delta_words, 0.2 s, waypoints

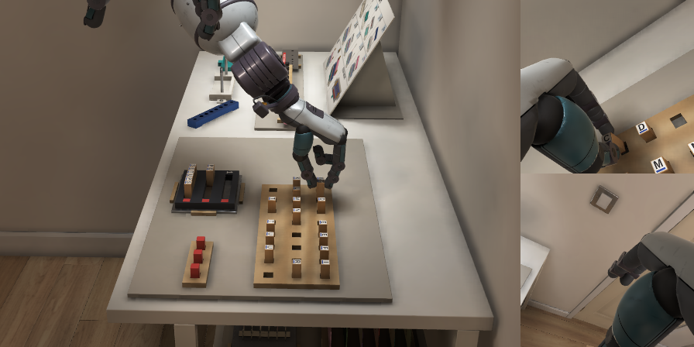R -132 246 900, 0 100 0, 98 0 -21, 119, tips 21 -14 152, 30 130 154, 6 130 155. L 114 699 1356, 2 100 2, -100 2 0, 0, tips 21 -43 153, 24 -73 155, 9 -54 87. Camera 768, 0 45 89, 100 1 0

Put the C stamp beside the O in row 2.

R down 1 tipaway 0i500500500m500500500 L left 20 up 30 tipleft 1 close 1t501491497i501508498m500500497
